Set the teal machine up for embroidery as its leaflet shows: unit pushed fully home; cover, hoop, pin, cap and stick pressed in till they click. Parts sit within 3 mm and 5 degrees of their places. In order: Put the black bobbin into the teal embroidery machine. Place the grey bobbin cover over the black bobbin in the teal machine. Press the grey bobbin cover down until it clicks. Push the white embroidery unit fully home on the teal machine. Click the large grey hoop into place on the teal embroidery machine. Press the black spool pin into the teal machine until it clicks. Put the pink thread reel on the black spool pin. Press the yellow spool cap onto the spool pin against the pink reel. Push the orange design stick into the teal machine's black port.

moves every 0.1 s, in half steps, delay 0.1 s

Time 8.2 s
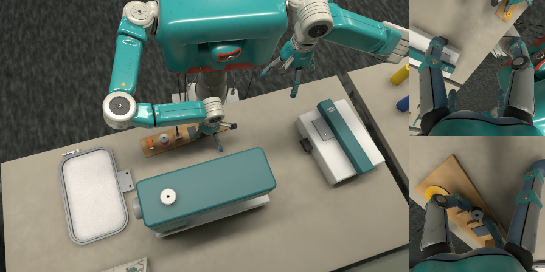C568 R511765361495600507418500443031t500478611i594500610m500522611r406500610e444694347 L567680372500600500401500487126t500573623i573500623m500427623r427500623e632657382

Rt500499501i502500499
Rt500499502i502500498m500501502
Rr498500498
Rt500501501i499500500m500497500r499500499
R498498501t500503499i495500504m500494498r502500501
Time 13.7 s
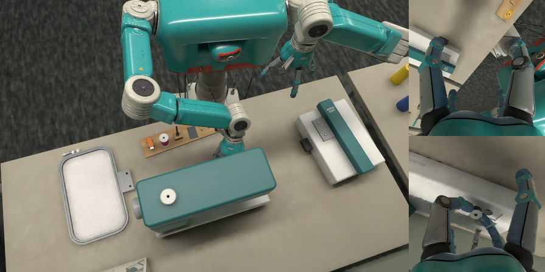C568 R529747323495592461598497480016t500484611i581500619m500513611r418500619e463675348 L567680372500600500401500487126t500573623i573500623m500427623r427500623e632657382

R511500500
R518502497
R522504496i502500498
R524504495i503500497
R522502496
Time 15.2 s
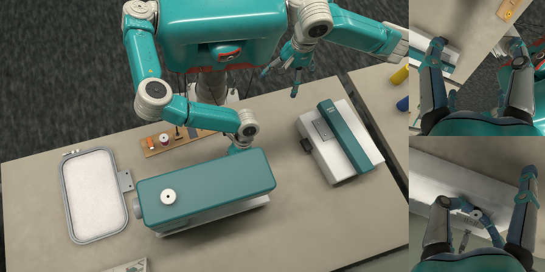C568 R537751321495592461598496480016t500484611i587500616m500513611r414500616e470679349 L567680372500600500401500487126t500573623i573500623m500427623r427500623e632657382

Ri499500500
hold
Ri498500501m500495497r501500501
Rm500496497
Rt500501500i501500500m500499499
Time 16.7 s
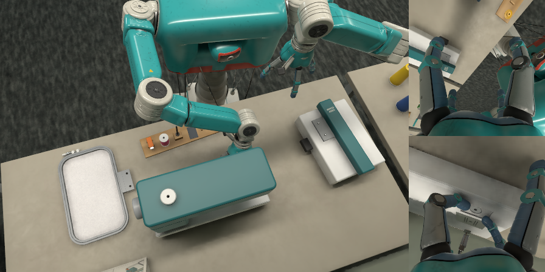C568 R537751321495592461598496480032t500477609i595500610m500522611r406500610e470679349 L567680372500600500401500487126t500573623i573500623m500427623r427500623e632657382

Rr499500499
Rr499500499
Rt500494504
hold
Rm500502500
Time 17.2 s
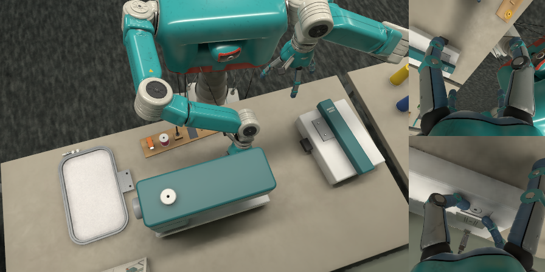C568 R537751321495592461598497480032t500476610i596500609m500521611r404500608e470679349 L567680372500600500401500487126t500573623i573500623m500427623r427500623e632657382

R495498504t500488504m500507500
R485488516t500485503m500510500
R474478533500502500500t500484503
R463476561502520493500t500485502m500503500
R462482570504540481500t500500499
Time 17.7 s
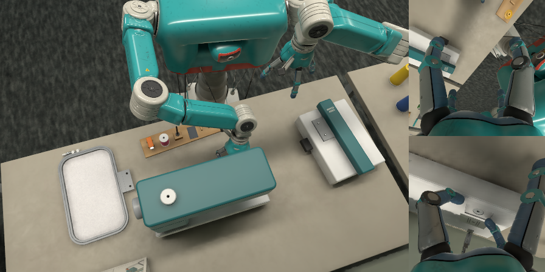C568 R533748325495592461598496478054t500463613i596500609m500530611r404500608e468677348 L567680372500600500401500487126t500573623i573500623m500427623r427500623e632657382

R465498571506554476500t500509498m500499500
R469508565508560476500t500510498m500499500
R473508559509562478500
R474506550509564478500t500503500
R476504539509566479500
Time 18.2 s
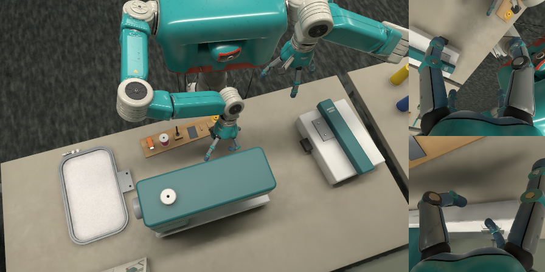C568 R524749344496595470567480428045t500471611i596500609m500529611r404500608e457678347 L567680372500600500401500487126t500573623i573500623m500427623r427500623e632657382

R476502528507564480500
R478498521508564482500
R478496517508566482500
R477496513509566484500
R475496514510566486500e468506501
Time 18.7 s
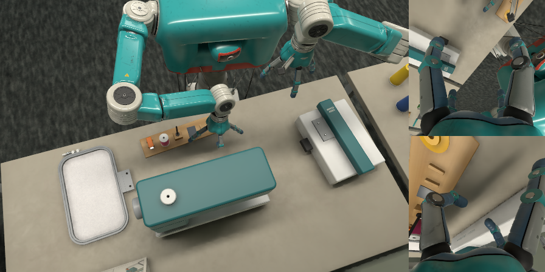C568 R518749349497598479516479404045t500471611i596500609m500529611r404500608e450682346 L567680372500600500401500487126t500573623i573500623m500427623r427500623e632657382

R473496514510566486500
R473496514508566488500
R468496512509566490500
R464496512509566490500
R460496513510568492500
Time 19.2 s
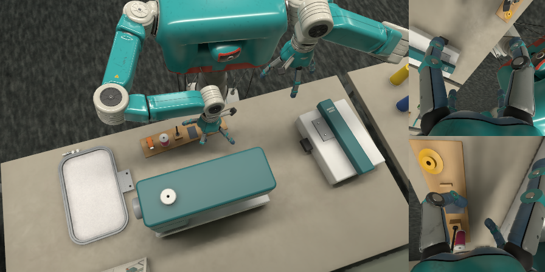C568 R510749352498599489456489411045t500471611i596500609m500529611r404500608e441684347 L567680372500600500401500487126t500573623i573500623m500427623r427500623e632657382

R457496512511568494500
R456502512511566494500
R455510511509562496500
R467524508507546497500
R481530507504528499500
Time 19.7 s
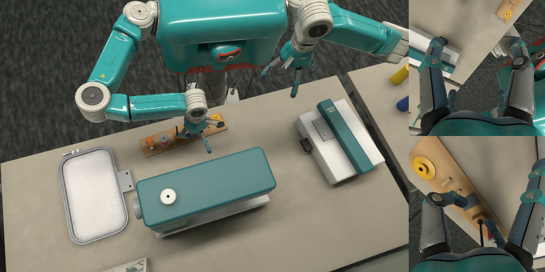C568 R499751355500600499413499451045t500471611i596500609m500529611r404500608e428687350 L567680372500600500401500487126t500573623i573500623m500427623r427500623e632657382

R491522504
hold
R501498502500500500500
hold
R501500502
R503518501500502500500
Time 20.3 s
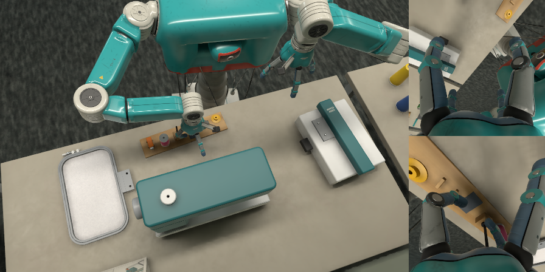C568 R497755355500600500409500458045t500471611i596500609m500529611r404500608e425690351 L567680372500600500401500487126t500573623i573500623m500427623r427500623e632657382

R503538503
R503542503500502500500
R501536502500502500500
R501526502e506512500
R501518502
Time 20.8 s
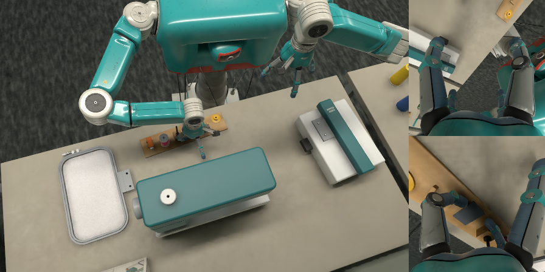C568 R498764355500600500408500460045t500471611i596500609m500529611r404500608e427696351 L567680372500600500401500487126t500573623i573500623m500427623r427500623e632657382

hold
R498508501
Rt500499501
Rm500500502
R498506501501500502500t500499502
R498504501m500500503
hold
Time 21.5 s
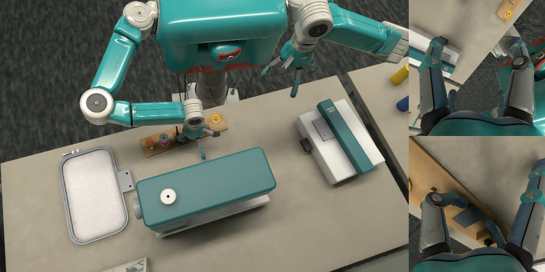C568 R498765355500600500408500460044t500472610i596500609m500529610r404500608e427696351 L567680372500600500401500487126t500573623i573500623m500427623r427500623e632657382

R499504503t500498503m500500503
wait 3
Rt500505501m500495501
Rt500505500
Rt500505500m500495500
R498504501t500503500m500495500
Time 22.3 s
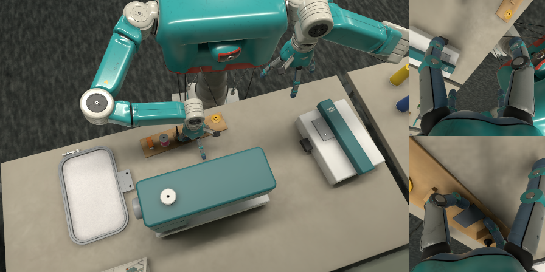C568 R498765355500600500408500460036t500476611i596500609m500525611r404500608e427696351 L567680372500600500401500487126t500573623i573500623m500427623r427500623e632657382

Rt500503501
Rm500496501
Rt500498501m500501501
Rt500499500i499500501m500497499r501500501
Rt500501499i495500504m500495498r503500502
Rm500496498r504500504
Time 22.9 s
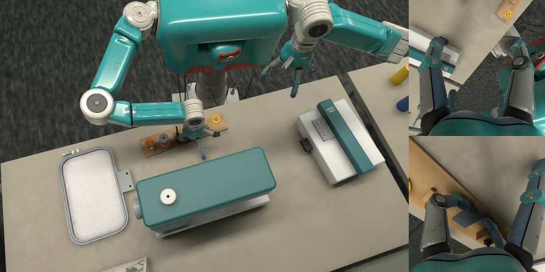C568 R498765355500600500408500460031t500477610i596500609m500521610r404500609e427696351 L567680372500600500401500487126t500573623i573500623m500427623r427500623e632657382

R499500503t500502500i495500504m500496499r505500504
R499492503i495500504r505500504
R499486503i495500504r505500504
R501482502t500503499i494500504m500495499r506500504
R500482500t500504498i495500503r506500504
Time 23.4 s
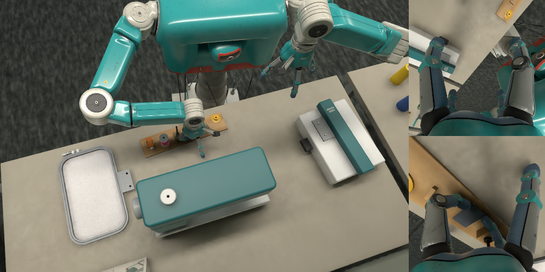C568 R498764355500600500408500460030t500477611i588500615m500520610r411500614e427695351 L567680372500600500401500487126t500573623i573500623m500427623r427500623e632657382

R498482501m500495498r506500504
R499484503i496500502r506500503
Ri496500502m500494497r505500503
Rt500504499i496500502
R500498500
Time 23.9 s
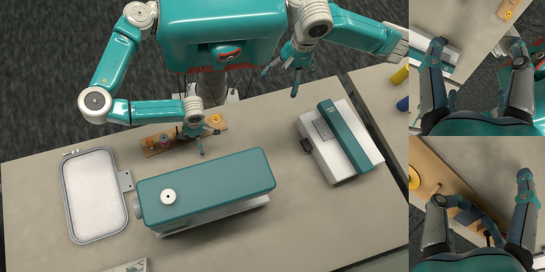C568 R498761355500600500408500460029t500478611i581500619m500520611r420500620e427693351 L567680372500600500401500487126t500573623i573500623m500427623r427500623e632657382

hold
R502488499500498500500
R506468498497492499500
R517458489493478498500
R533464479489456498500
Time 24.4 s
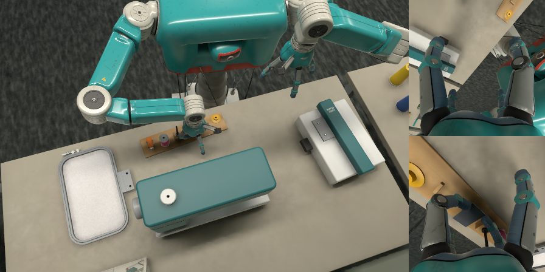C568 R499757355500600499410500456029t500478611i580500620m500520611r420500620e427692350 L567680372500600500401500487126t500573623i573500623m500427623r427500623e632657382

R545474472484440497500
R548478469480434499500
R548478469479434501500
R548476469478436504500
R548478469479436506500
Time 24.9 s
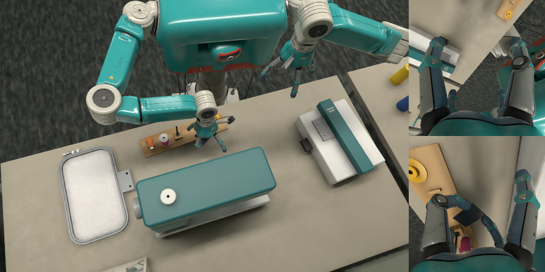C568 R511750346505599484447490416029t500478611i580500620m500520611r420500620e436687348 L567680372500600500401500487126t500573623i573500623m500427623r427500623e632657382

R548478469478436508500
R546476470478436510500
R546476470476438511500
R546480463477440513500
R547484454478444515500
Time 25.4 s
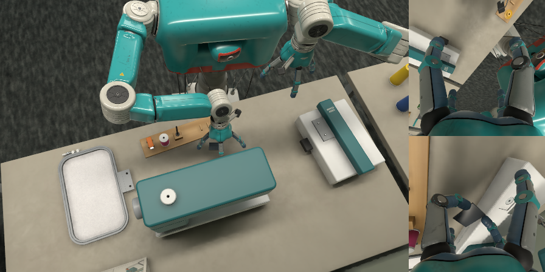C568 R524745338511594469504468405029t500478611i580500620m500520611r420500620e446681347 L567680372500600500401500487126t500573623i573500623m500427623r427500623e631657382

R541492450481458512500
R528500455489476506500
R514502469
R505500485498498501500
hold
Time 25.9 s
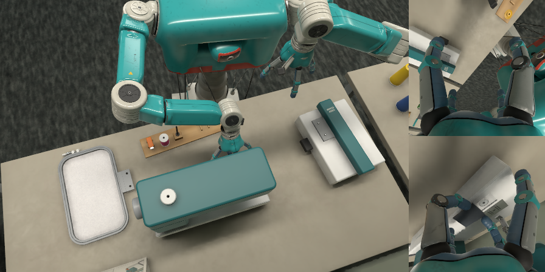C568 R532744326513592462530460414029t500478611i580500620m500520611r420500620e454679347 L567680372500600500401500487126t500573623i573500623m500427623r427500623e632657382

hold
hold
R509500496
R521504492
R526506490500502500500
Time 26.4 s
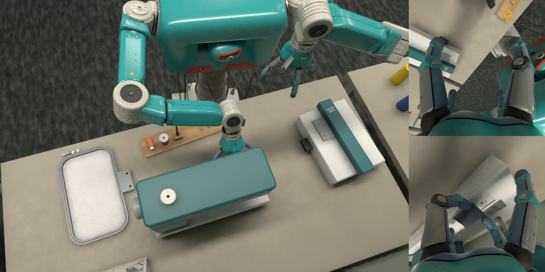C568 R535745325513591462530459414029t500478611i580500620m500520611r420500620e457680347 L567680372500600500401500487126t500573623i573500623m500427623r427500623e632657382

R525506488
R524506489
R522506490
R512506493
R505506496
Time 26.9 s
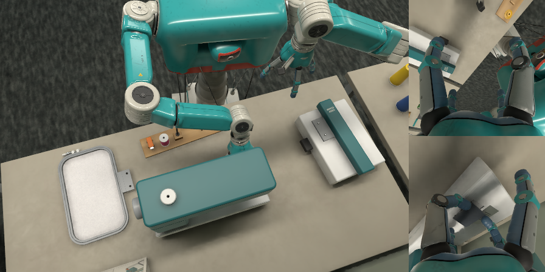C568 R540747322513591462530459414029t500478611i580500620m500520611r420500620e462682347 L567680372500600500401500487126t500573623i573500623m500427623r427500623e632657382

hold
hold
hold
R501500502t500502499m500497499
R501500502500502500500t500500501m500499500
Rt500498500m500502500
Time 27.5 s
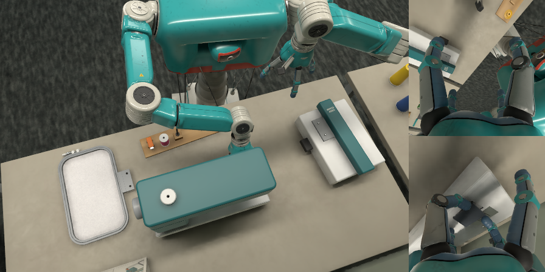C568 R541748322513591462530460413029t500478611i580500620m500521611r420500620e463683347 L567680372500600500401500487126t500573623i573500623m500427623r427500623e632657382

Rt500496500m500503500
Rt500495500m500505500
Rt500490502i505500497m500509500r495500497
Rt500485507i510500494m500516508r490500493
Rt500469512i511500493m500519510r489500493
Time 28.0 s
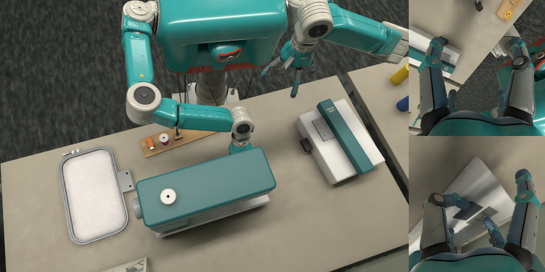C568 R541748322513592462529460413039t500475610i582500619m500527612r418500619e463683347 L567680372500600500401500487126t500573623i573500623m500427623r427500623e632657382

Rt500467512i509500494m500519510r489500492
Rt500465510i508500494m500521506r492500494
Rt500462508m500520503
Rt500459506i504500497m500518500
Rt500457505r498500499
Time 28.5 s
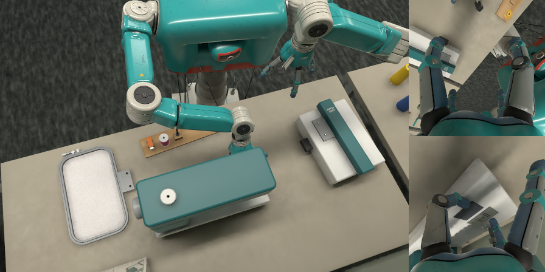C568 R541747322512592464529462412058t500476614i595500610m500547626r405500610e463683347 L567680372500600500401500487126t500573623i573500623m500427623r427500623e632657382

Rt500455504m500511497
Rt500453504m500509497
Rt500452504m500508497
Rt500451504m500507496r499500499
Rt500450504m500506496
Rt500446503
Rm500507497
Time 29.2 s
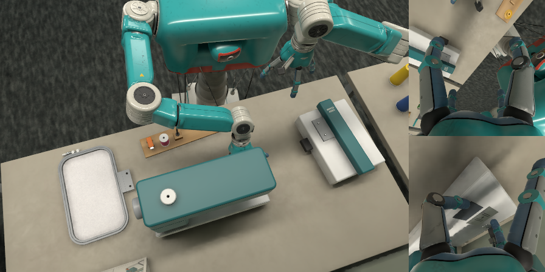C568 R541748322513592462529460413058t500476612i596500609m500547624r405500610e463683347 L567680372500600500401500487126t500573623i573500623m500427623r427500623e632657382

R497496510t500442503
R495490521t500445504
R489486534503500501500t500442503
R482484543510500503500t500445502m500509498
R478490538517502504500t500456500m500507499
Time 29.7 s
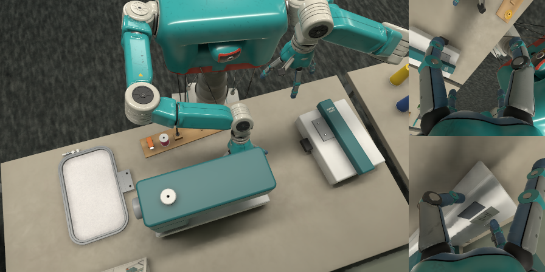C568 R539747326511593465530463412095t500442621i596500609m500550622r405500610e462682347 L567680372500600500401500487126t500573623i573500623m500427623r427500623e632657382

R477492524524502508500t500515503m500497501
R476496522531502510500t500529506m500494502
R476494522531504508500t500526504m500494501
R483494517522502507500m500496501
Rt500505500
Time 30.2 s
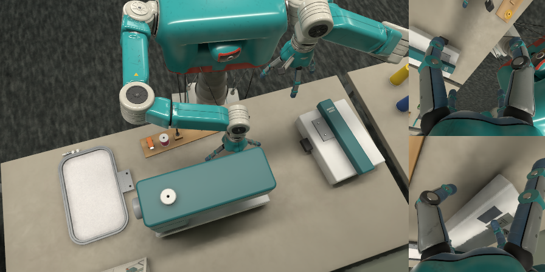C568 R533745333504599488529487405085t500450623i596500609m500548623r405500610e459682347 L567680372500600500401500487126t500573623i573500623m500427623r427500623e632657382

R499498503503500501500
hold
hold
hold
R501504497
R502512493
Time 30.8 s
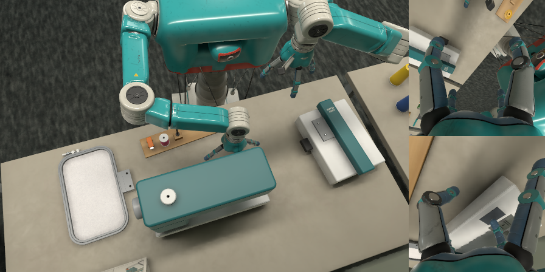C568 R532745333503599490529490405081t500453623i596500609m500547623r405500610e459682347 L567680372500600500401500487126t500573623i573500623m500427623r427500623e632657382

R500514496
R499512498
R501510502
R499512503
R499510503
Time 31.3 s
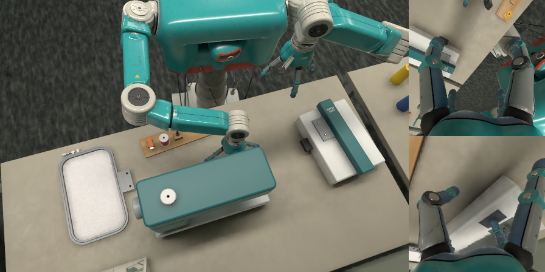C568 R533749332503599490529489405080t500453623i596500609m500547623r405500610e460684347 L567680372500600500401500487126t500573623i573500623m500427623r427500623e632657382

R499508503
R500498504
R498486507
R498476507
R498472505
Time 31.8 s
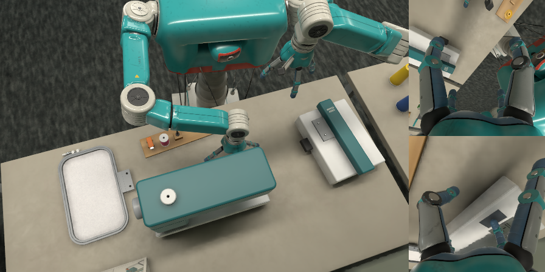C568 R533748333503599490529489405081t500453623i596500609m500547623r405500610e459683347 L567680372500600500401500487126t500573623i573500623m500427623r427500623e632657382

hold
R499492503
hold
hold
R498480511 L516508498500482500500t500496500i496500500m500504500r504500500e523490521
R495464521 L535520491500462500500t500495500i495500500m500505500r505500500e546476547
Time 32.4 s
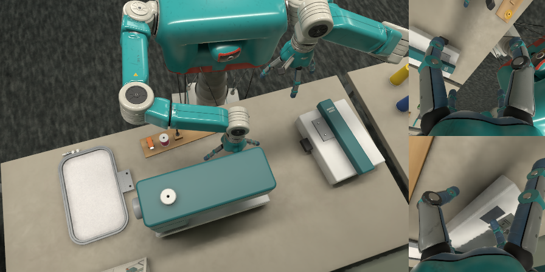C568 R532745333503599490529490405081t500453623i596500609m500547623r405500610e459682347 L567680372500600500401500487126t500573623i573500623m500427623r427500623e632657382

R495460526 L553528487500444500500t500495500i495500500m500505500r505500500e556470564
R493468522 L560534484500434500500t500496500i496500500m500504500r504500500e554480565
R496480512 L563538480500430500500i498500500m500502500r502500500
L567540479500428500500t500493502i487500503m500513503r513500503
L567538479500428500500t500499500i499500500m500501500r501500500
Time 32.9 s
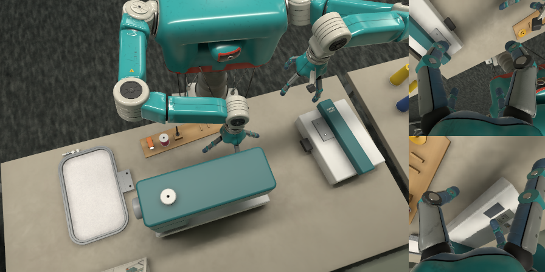C568 R531737338503599490529490405081t500453623i596500609m500547623r405500610e457677347 L583689367500600500424500435117t500565623i565500624m500435624r435500624e647654399

L566538482499428498500t500493502i488500502m500512502r512500502
L564538482499428498500t500484501i475500500m500525500r525500500
L566538482500428500500t500498500i497500500m500503500r503500500
L565538480500430500500t500508498i512500498m500488498r488500498
L565538480499430498500
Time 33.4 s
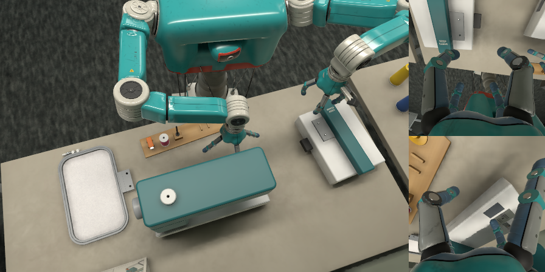C568 R531737338503599490529490405081t500453623i596500609m500547623r405500610e457677347 L599699363500600500475500403086t500553625i546500626m500454626r454500626e654658407

L565536480499428498500i511500498m500489498r489500498e519508533
L566538482500428500500e518512530
L566538482498428501500i502500499m500498499r498500499e515518524
L563538480499430498500
L565538480499428498500
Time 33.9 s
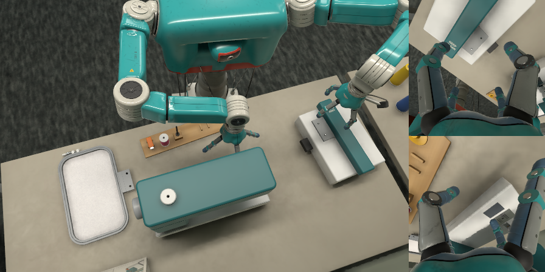C568 R531737338503599490529490405081t500453623i596500609m500547623r405500610e457677347 L617710357499600500540500408115t500564624i564500624m500436624r436500624e659662415

L565538480500430500500
L563546480500430500500
L559552482499434498500
L543552488499454498500
L522542496500476500500
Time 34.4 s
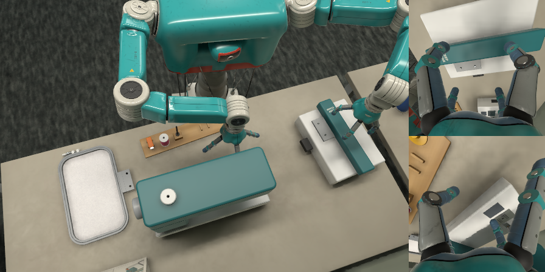C568 R531737338503599490529490405081t500453623i596500609m500547623r405500610e457677347 L634723352500600500588500452115t500564623i564500623m500436623r436500623e661667418

L508524499500490500500
hold
hold
hold
hold
hold
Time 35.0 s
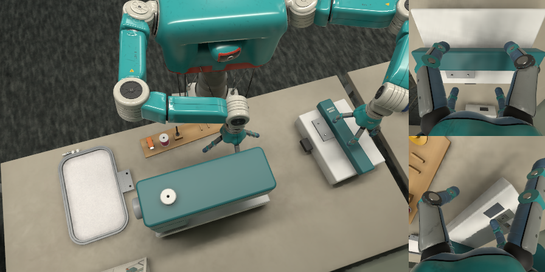C568 R531737338503599490529490405081t500453623i596500609m500547623r405500610e457677347 L637729351500600500593500462115t500564623i564500623m500436623r436500623e662669418

L499494503
hold
hold
hold
L500518500t500491500i492500500m500508500r508500500
L499538498498498501500t500487500i488500500m500512500r512500500
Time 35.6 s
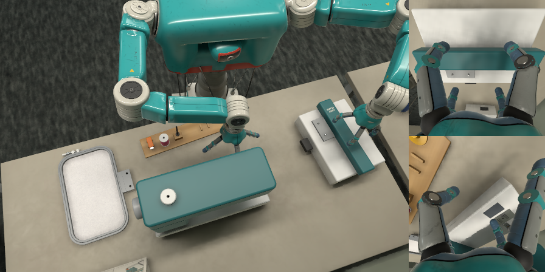C568 R531737338503599490529490405081t500453623i596500609m500547623r405500610e457677347 L637729351500600500593500462115t500564623i564500623m500436623r436500623e662669418

L499546496i488500500m500512500r512500500
L499542498t500494500i488500500m500512500r512500500
L500536500t500497500i488500500m500512500r512500500
L500530500t500496500i488500500m500512500r512500500
L501528502t500494500i488500500m500512500r512500500
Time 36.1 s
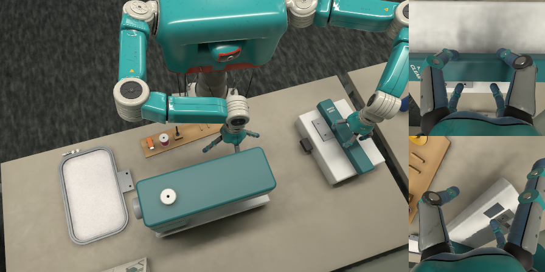C568 R531737338503599490529490405081t500453623i596500609m500547623r405500610e457677347 L637741350500600500593500463083t500551624i546500623m500454623r454500623e662672417

L501526502t500492500i501500500m500499500r498500500e497500493
L501516504t500492500i501500500r497500500e499500496
Lt500489500
L501500502t500490498i481500496m500520496r521500496
Lt500480494i464500489m500539487r540500487
